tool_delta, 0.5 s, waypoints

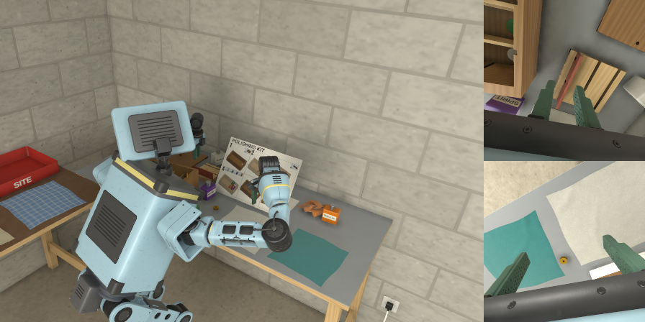R 148 944 1335, 1 100 0, -71 0 71, 110. L -191 992 1858, 0 100 0, 41 0 91, 29. Base. Camera 1137, 3 48 88, 100 -6 0

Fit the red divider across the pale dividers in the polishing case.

R500500500500500499500 L488516528499500517500 B500500500
